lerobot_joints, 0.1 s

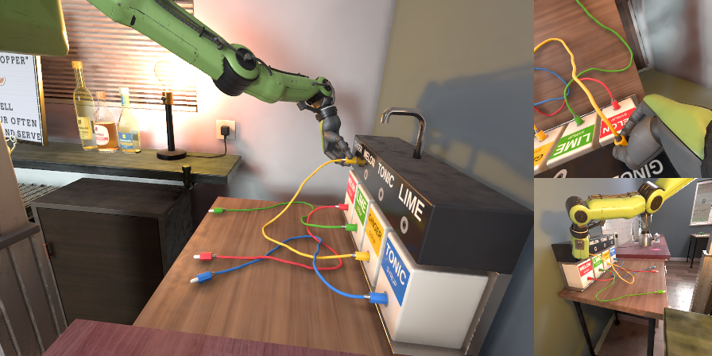R joints 38 43 39 -82 -70, 397 -682 195, -59 -71 -38, 43 12 -89, 3, tips 17 35 123, 16 60 125, 6 45 62, -10 43 56. Torso joints 892. Base. Camera -374 -671 393, 90 26 -34, 29 -95 5
{"j1.pos": 38.4, "j2.pos": 43.1, "j3.pos": 38.6, "j4.pos": -82.2, "j5.pos": -69.8, "grip.pos": 3, "thumb_x.pos": 16.7, "thumb_y.pos": 34.5, "thumb_z.pos": 122.9, "index_x.pos": 16.0, "index_y.pos": 60.4, "index_z.pos": 125.1, "middle_x.pos": 6.5, "middle_y.pos": 44.8, "middle_z.pos": 62.3, "ring_x.pos": -10.4, "ring_y.pos": 43.4, "ring_z.pos": 55.8, "t1.pos": 892.0, "forward.pos": 0.0, "left.pos": 0.0, "turn_left.pos": 0.0}

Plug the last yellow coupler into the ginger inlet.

{"j1.pos": 38.1, "j2.pos": 43.1, "j3.pos": 39.0, "j4.pos": -82.6, "j5.pos": -69.6, "grip.pos": 0, "thumb_x.pos": 17.2, "thumb_y.pos": 38.4, "thumb_z.pos": 121.4, "index_x.pos": 16.3, "index_y.pos": 55.9, "index_z.pos": 123.6, "middle_x.pos": 6.5, "middle_y.pos": 44.8, "middle_z.pos": 62.3, "ring_x.pos": -10.4, "ring_y.pos": 43.4, "ring_z.pos": 55.7, "t1.pos": 891.9, "forward.pos": 0.0, "left.pos": 0.0, "turn_left.pos": 0.0}
